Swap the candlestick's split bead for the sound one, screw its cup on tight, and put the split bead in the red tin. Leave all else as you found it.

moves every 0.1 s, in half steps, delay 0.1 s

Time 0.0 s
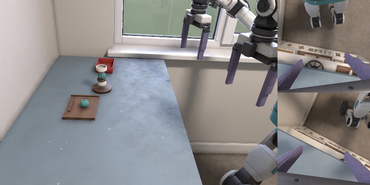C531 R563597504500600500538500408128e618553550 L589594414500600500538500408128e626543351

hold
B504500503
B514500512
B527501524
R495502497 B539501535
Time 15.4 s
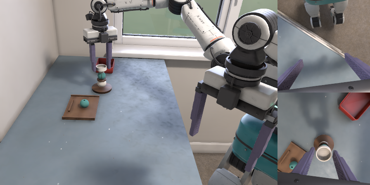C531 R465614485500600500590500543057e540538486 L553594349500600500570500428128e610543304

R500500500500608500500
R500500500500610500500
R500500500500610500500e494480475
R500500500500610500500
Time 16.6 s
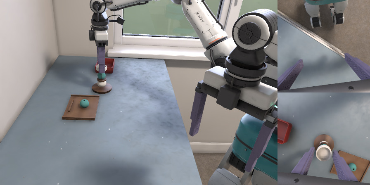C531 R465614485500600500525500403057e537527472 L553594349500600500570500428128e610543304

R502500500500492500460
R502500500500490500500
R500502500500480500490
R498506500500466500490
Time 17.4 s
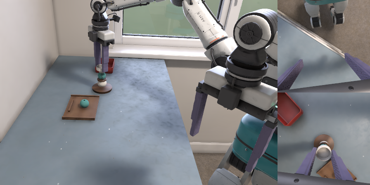C531 R466614485500600500571500429045e538530476 L553594349500600500570500428128e610543304

R498518500500410500500
R498518500500410500500
R498516500500410500500
R498518500500410500500
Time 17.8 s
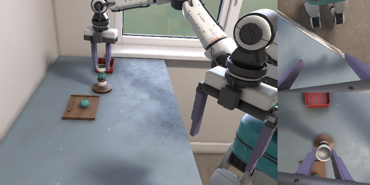C531 R466614485500600500599500490045e539534481 L553594349500600500570500428128e610543304

R498518500500410500500
R498518500500410498500
R498518500500410498500
R498518500500408500500
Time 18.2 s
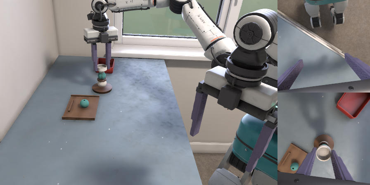C531 R466614485500600500583500555045e540538486 L553594349500600500570500428128e610543304

R498518500500408500500
R498518500500410498500
R496518501500410498500
R496518501500410498500
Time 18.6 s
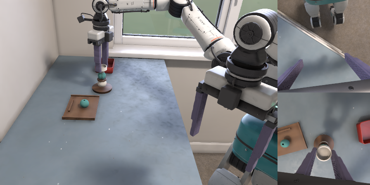C531 R466614485500600500529500596045e541542489 L553594349500600500570500428128e610543304

R498518500500410500500
R498518500502410500500
R498518500502410500500
R498518500500410498500
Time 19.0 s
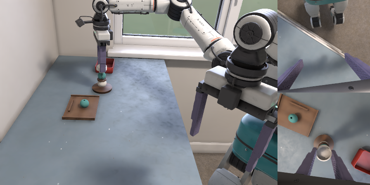C531 R466614485499600500461500592045e541546492 L553594349500600500570500428128e610543304

R498518498500410498500
R498518498502408500500
R498516498502408500500
R498516498500410498500
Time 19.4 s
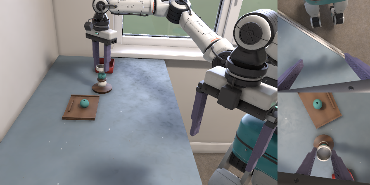C531 R466614485499600500411499546045e541549494 L553594349500600500570500428128e610543304

R498516498500410498500
R498516498500410500500
R498516498500410498500
R498516498500408498500
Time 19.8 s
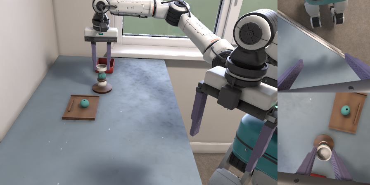C531 R466614485499600500402499480045e540552495 L553594349500600500570500428128e610543304

R500518498500408500500
R500518498502410500500
R500518498502410498500
R500518498500410498500
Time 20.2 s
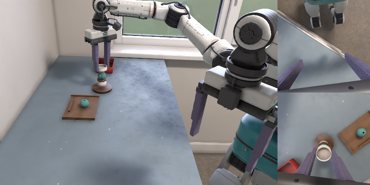C531 R466614485499600500438499422045e540555496 L553594349500600500570500428128e610543304

R500518500500424498500
R500518500502458498500
hold
hold
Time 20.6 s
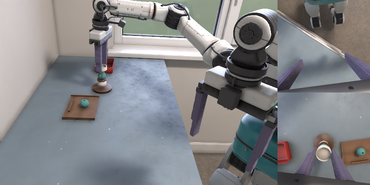C531 R466614485499600500477499403045e540556496 L553594349500600500570500428128e610543304

R500514500502502498512
R500512500502504498500
R500510500500510498500
R498506500500522498500
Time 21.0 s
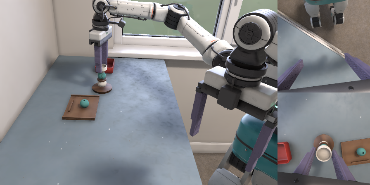C531 R466615485500600500474500403057e540556496 L553594349500600500570500428128e610543304

R500494500502558500500
R502494500502596500500
R500496500500610500500
R498500500498612500500
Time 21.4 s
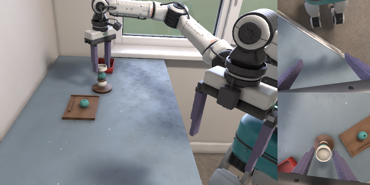C531 R466614485500600500428500430057e540555495 L553593349500600500570500428128e610543304

R500500500500614500500
R500500500500614500500
R500500500500612502500
R500500500500612502500
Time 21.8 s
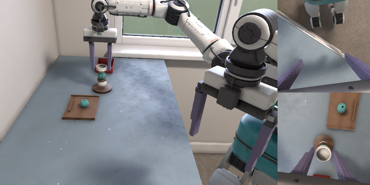C531 R465614485500600500401500510057e540551494 L553594349500600500570500428128e610543304

R500500500500612500500
R500500500498612500500e501488494
R500500500500612502500
R500500500500614500500
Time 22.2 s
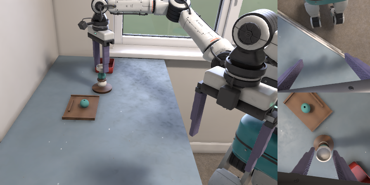C531 R466614485500600500443500582057e540547492 L552594349500600500570500428128e610543304

R500500500500614500500
R498500500500612502500
R500500500500612500500
R500500500500612500500
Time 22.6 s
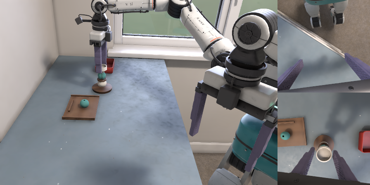C531 R465614485500600500527500596057e540543489 L553594349500600500570500428128e610543304

R500500500500612500500
R500500500500612502500
R500500500500612502500
R500500500500612500500
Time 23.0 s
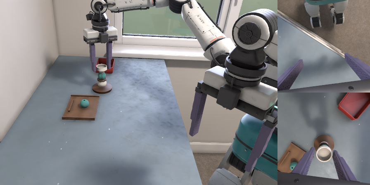C531 R465615485500600500591500541057e540537485 L553594349500600500570500428128e610543304

R500500500500614500500
R500500500500614500500
R500500500500612500500
R500500500500612500500
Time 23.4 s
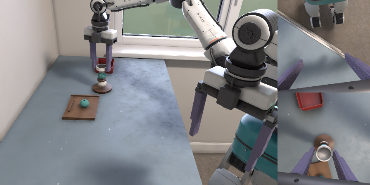C531 R466615485500600500590500456057e539531478 L553594349500600500570500428128e610543304

R500500500500612500500
R500500500500604500500
R500500500500564502500e498492488
hold
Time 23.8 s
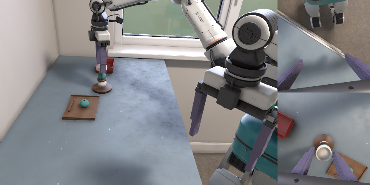C531 R465615485500600500532500405057e536527470 L553594349500600500570500428128e610543304

R500500500498502500500
hold
hold
R500500500500498500460
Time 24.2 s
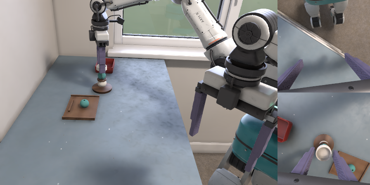C531 R465615485500600500528500404057e537527471 L553594349500600500570500428128e610543304

R502500502500498500460
R502500502500496500460
R502500502500492500460
R500500500500486500490
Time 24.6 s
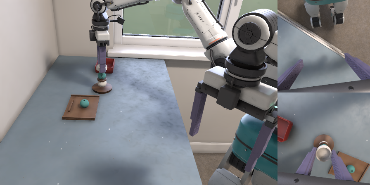C531 R466615485500600500531500405045e537527471 L553594349500600500570500428128e610543304

R500504500500472500490
R500510500500458500490
R500512500500436500500
R500514500500416500500
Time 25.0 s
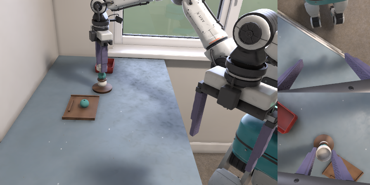C531 R466615485500600500555500416045e537528473 L553594349500600500570500428128e610543304

R500516500500408500500
R500516500500406500500
R500516500500406500500
R500516500500408500500
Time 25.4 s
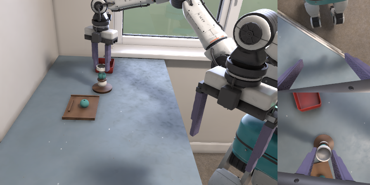C531 R466615485500600500596500471045e539532479 L553594349500600500570500428128e610543304

R500518500500408500500
R498516500500406500500
R498516500500406500500
R498516500500406500500
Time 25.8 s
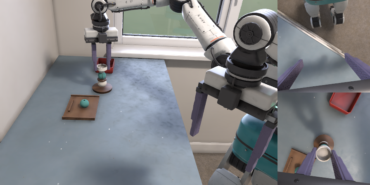C531 R466615485500600500591500541045e540536484 L553594349500600500570500428128e610543304

R498516500500406500500
R498516500500406500500
R498516500500406500500
R498516500500408500500
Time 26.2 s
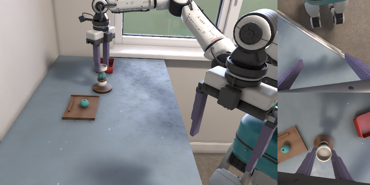C531 R466614485500600500542500591045e541541488 L553594349500600500570500428128e610543304

R498516500500408500500
R498516500500406500500
R498516500500406500500
R498516498502406498500
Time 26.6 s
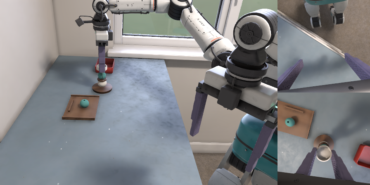C531 R466614485499600500472500596045e541545491 L553594349500600500570500428128e610543304

R498516498502406498500
R498516500500406500500
R500516500500406500500
R500518498500406500500
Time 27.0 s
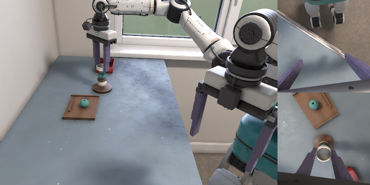C531 R466614485500600500416500554045e541549493 L553594349500600500570500428128e610543304

R498518498500406500500
R500516498500406498500
R500516498502406498500
R500518498502406500500
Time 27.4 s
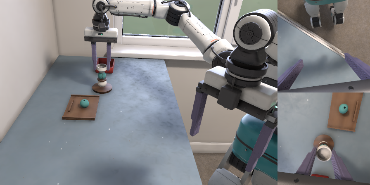C531 R466614485500600500401500486045e540552494 L553594349500600500570500428128e610543304

R500516498500406498500
R500516498500406498500
R500518498500406498500
R500516498500406498500
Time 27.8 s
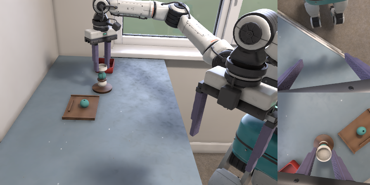C531 R466614485499600500435499424045e540554495 L553594349500600500570500428128e610543304

R500516498500418498500
R500516500502454498500
hold
hold
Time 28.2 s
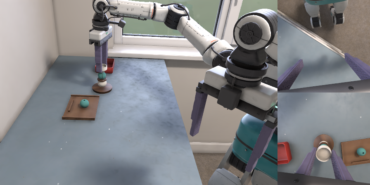C531 R466614485499600500476500403045e540556496 L553594349500600500570500428128e610543304

R500514500500500498512
R500510500500504498500
R500508500502510498500
R500504500502522498500
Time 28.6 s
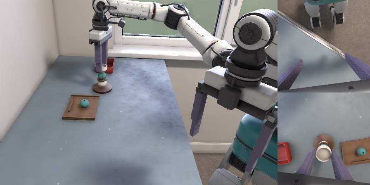C531 R466614485499600499475499403045e540556496 L553594349500600500570500428128e610543304

R500500498500560500500
R500494500500596500500
R502496502500610500500
R500500500500612500500
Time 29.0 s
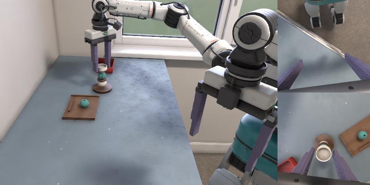C531 R466614485500600500428500431057e540555495 L553593349500600500570500428128e610543304

R500500500500612500500
R500500500500614502500
R500500500500614502500
R500500500498612500500
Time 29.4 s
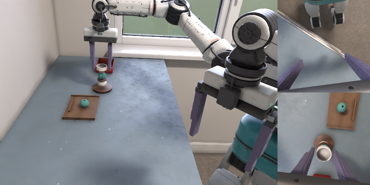C531 R466614485500600501401500511057e540551494 L553594349500600500570500428128e610543304

R500500500498612500500
R500500500500614500500
R500498498500612500500
R498500500500612502500
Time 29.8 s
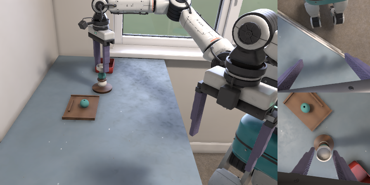C531 R466614485500600500444500583057e541546492 L553594349500600500570500428128e610543304

R498500502500614502500e503482492
R500500500500612500500
R500500500500612500500
R500500500500612500500
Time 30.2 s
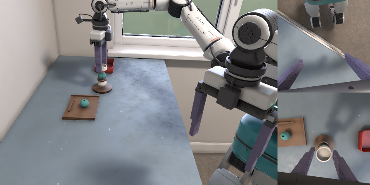C531 R466614485500600500528500596057e541542489 L553594349500600500570500428128e610543304

R500500500500612500500
R500500500500614500500
R500500500500614502500
R500500498500612502500
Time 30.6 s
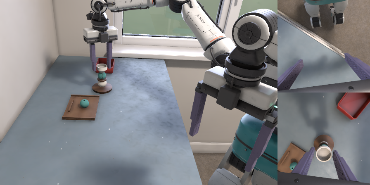C531 R466614485500600500592500540057e540537484 L553594349500600500570500428128e610543304

R500500500500612500500
R500500500500612500500
R500500500500612500500
R502498500498612500500
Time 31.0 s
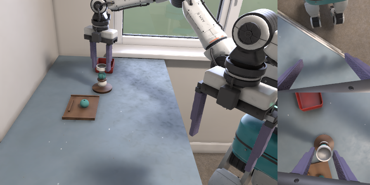C531 R466614485500600500594500466057e539531478 L552594349500600500570500428128e610543304

R500500500500612500500
R500500500500604500500
R500500500500564500500
R500500500500522500500
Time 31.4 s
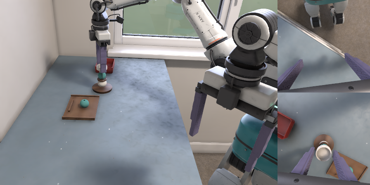C531 R466614485500600500531500405057e536526470 L552594349500600500570500428128e610543304

hold
hold
R500500500500498500460
R500500500500496500460
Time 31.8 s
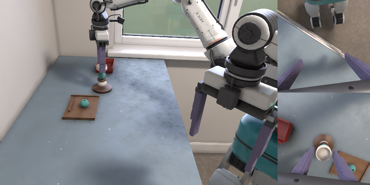C531 R466614485500600500527500404057e536526469 L553594349500600500570500428128e610543304

R500500500500496500460
R502500500500492500500
R502500500500486500490
R500506502500472500490
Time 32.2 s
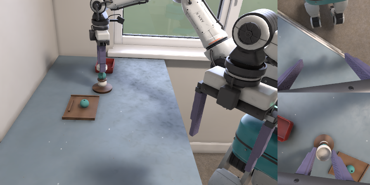C531 R466614485500600500532500405045e536526469 L553594349500600500570500428128e610543304

R498508500500456500490
R498512500500436500500
R500514502500418500500
R500514502500408500500
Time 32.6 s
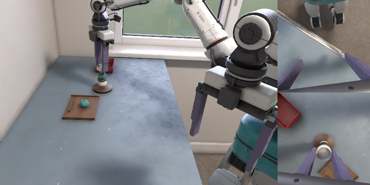C531 R466614485500600500567500425045e537528473 L553594349500600500570500428128e610543304

R498514502500406500500
R498516502500406500500
R498516502500408500500
R498516502500408500500
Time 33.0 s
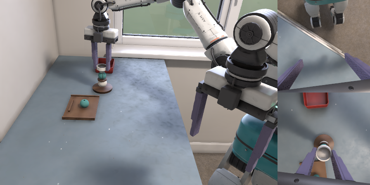C531 R466614485500600500599500487045e539531479 L553594349500600500570500428128e610543304

R498516502500406500500
R498518502500406500500
R498516502502406500500
R496516503502406500500
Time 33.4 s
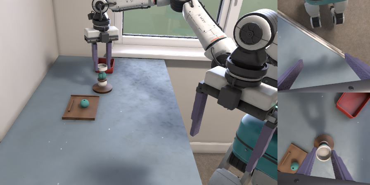C531 R466614485500600500583500555045e540536484 L553594349500600500570500428128e610543304

R496516503500406498500
R496518503500406498500
R498518502500408500500
R498516502500408500500
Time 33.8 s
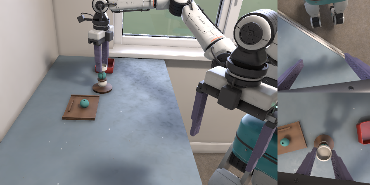C531 R466614485500600500527500596045e541541488 L553594349500600500570500428128e610543304

R496516501502406500500
R496516501502406500500
R496516501502406500500
R496516501502406500500
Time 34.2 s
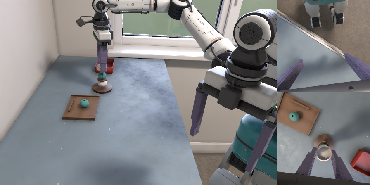C531 R466614485500600500457500590045e541545491 L553594349500600500570500428128e610543304

R498516500502406500500
R498516500500406500500
R498516498500406500500
R498516498502406500500
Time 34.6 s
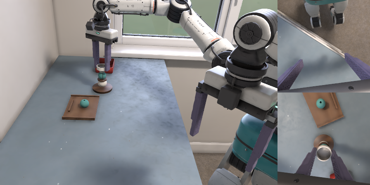C531 R466614485500600500408500540045e541549493 L553594349500600500570500428128e610543304

R498516498502406500500
R498518498500406500500
R498516498500406498500
R498516498500406498500
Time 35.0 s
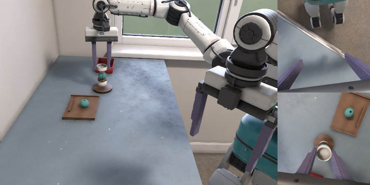C531 R466614485500600500405500470045e540552495 L553594349500600500570500428128e610543304

R500516498500406500500
R500516500500406500500
R500516500500406498500
R500516500500418498500
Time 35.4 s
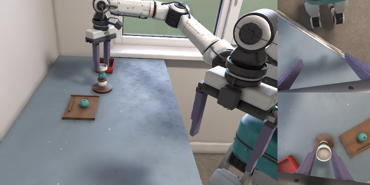C531 R466614485499600500448499415045e540554495 L553594349500600500570500428128e610543304

R500516500500454498500
hold
hold
R500512500502502498512
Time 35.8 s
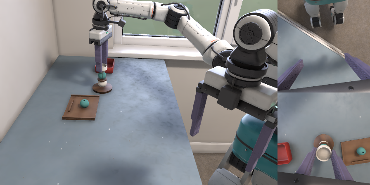C531 R466614485499600499474499403045e540556496 L553594349500600500570500428128e610543304

R500510500502504498500
R500508500500510500500
R500506500500522500500
R500502500500558498500
